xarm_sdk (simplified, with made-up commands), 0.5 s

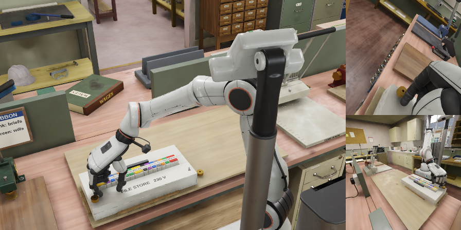R 443 364 107, -1 0 -100, 8 100 0, 27, tips 22 32 177, 21 99 178, 9 62 105, -14 57 94, -30 55 85. Base. Camera -524 565 1009, 77 -36 -53, -44 -90 -3
arm.set_servo_cartesian([442.6, 364.1, 106.6, 179.8, -0.4, 175.4])
arm.set_gripper_position(170)
arm.move_thumb(21.6, 31.8, 176.7)
arm.move_index(21.0, 99.0, 178.1)
arm.move_middle(9.2, 61.9, 105.3)
arm.move_ring(-13.6, 57.3, 93.9)
arm.move_little(-30.4, 55.3, 84.6)
base.move(0.0, 0.0, 0.0)

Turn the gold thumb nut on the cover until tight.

arm.set_servo_cartesian([414.0, 388.8, 106.5, 180.2, -0.5, 175.8])
arm.set_gripper_position(172)
arm.move_thumb(21.6, 32.0, 176.7)
arm.move_index(22.2, 99.4, 178.3)
arm.move_middle(9.1, 62.1, 105.6)
arm.move_little(-29.5, 55.6, 84.7)
base.move(-0.2, -0.2, 0.0)
